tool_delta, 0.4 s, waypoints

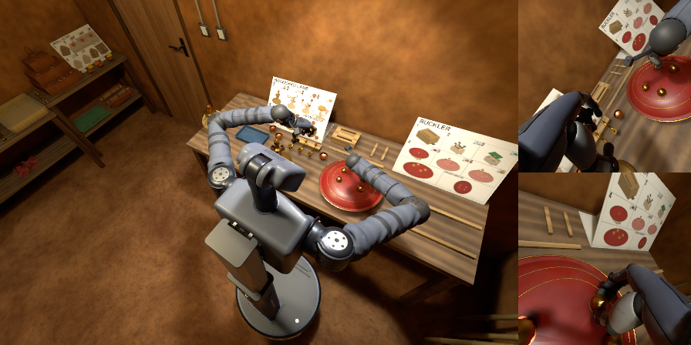R 406 1070 706, 1 100 1, 98 -1 19, 20, tips 15 28 124, 24 65 126, 6 62 125, -10 43 56, -22 42 51. L 103 853 804, 0 100 0, -90 0 -44, 29, tips 16 -17 107, 17 -77 108, 6 -44 74, -10 -40 66, -21 -39 60. Base. Camera 1165, -10 80 59, 99 12 0

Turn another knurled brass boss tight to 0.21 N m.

R501501500502499501507t500496500i501504500m500505500r500500500l501500501 L500500500500500501500t500501500i500500500m500500500r500500500l500500500 B500500500
